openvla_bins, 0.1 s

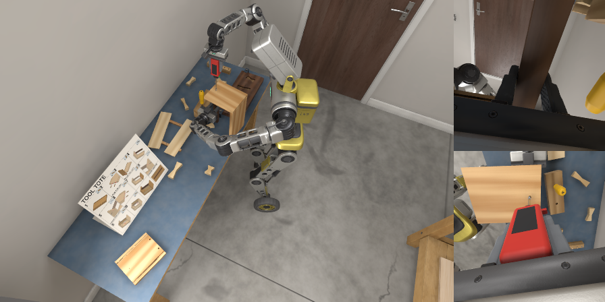R -55 -424 1463, -3 52 85, -93 -33 17, 42. L -59 -280 1712, 54 -71 45, -84 -47 26, 32. Base. Camera 1473, 3 -52 -85

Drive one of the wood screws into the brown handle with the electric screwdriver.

128 128 128 128 128 128 73 128 128 128 128 128 128 50 128 128 128
